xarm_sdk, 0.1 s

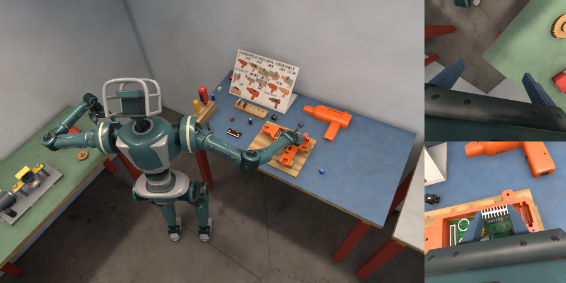R 224 -764 82, 61 -36 -71, -50 -86 0, 45. L 299 387 154, 1 0 -100, 1 100 0, 110. Base. Camera -830 -514 1471, 59 14 -80, 7 -99 -12
right.set_servo_cartesian([223.8, -764.5, 81.7, -179.9, -45.1, -30.3])
right.set_gripper_position(348)
left.set_servo_cartesian([299.3, 386.8, 153.8, -179.9, 0.5, 179.5])
left.set_gripper_position(850)
base.move(0.0, 0.0, 0.0)

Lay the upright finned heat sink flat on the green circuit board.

right.set_servo_cartesian([223.0, -764.5, 79.8, -180.2, -44.8, -30.1])
right.set_gripper_position(459)
left.set_servo_cartesian([299.3, 386.4, 154.1, -179.9, 0.5, 179.5])
